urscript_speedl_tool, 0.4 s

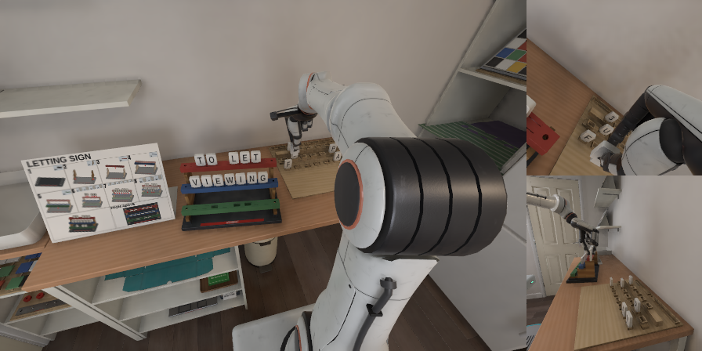R 123 439 684, 13 99 8, -18 -5 98, 0, tips 21 50 177, 23 79 179, 9 63 91, -15 60 82, -31 59 74. Base. Camera 677, 0 66 75, 100 0 0

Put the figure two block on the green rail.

speedl(in_tool([0.187, -0.130, -0.059, 0.00, 0.00, 0.06]), a=5)
rq_move(255)
set_thumb([0.000, 0.000, 0.000])
set_index([0.000, 0.000, 0.000])
set_middle([0.000, 0.000, 0.000])
set_ring([0.000, 0.000, 0.000])
set_little([0.000, 0.000, 0.000])
set_base([0.000, 0.000, 0.000])
